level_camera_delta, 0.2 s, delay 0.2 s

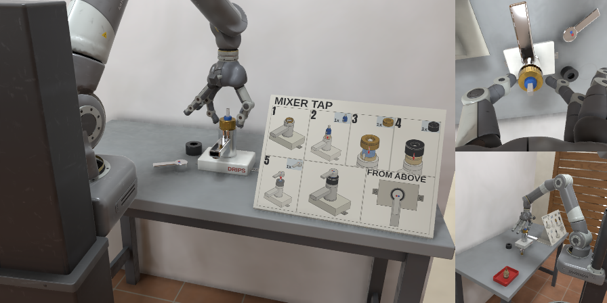R 3 368 1172, 0 100 0, -88 0 48, 59, tips 0 -42 175, 30 123 159, 0 40 178, -30 125 157. Camera 528, 0 38 93, 100 -1 0

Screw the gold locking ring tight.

R500500500500504500478t500511501i500502498m500489501r500500500
